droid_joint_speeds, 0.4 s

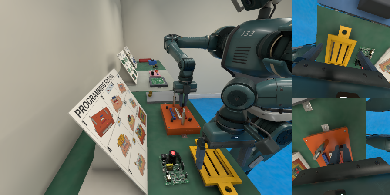R joints 92 17 -108 116 -96 74 9, 326 -17 63, 0 0 -100, -100 0 0, 12. L joints 100 86 -116 124 -98 77 -49, 329 369 72, 0 0 -100, 100 2 0, 110. Torso joints 377. Base. Camera 540 643 400, -2 -91 -41, -100 4 -2

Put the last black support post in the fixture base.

[-0.03, -0.02, -0.06, -0.03, -0.05, -0.05, 0.00, 1.00, 0.00, 0.00, 0.00, 0.00, 0.00, -0.01, 0.00, 0.00, 0.002, 0.000, 0.000, 0.000]
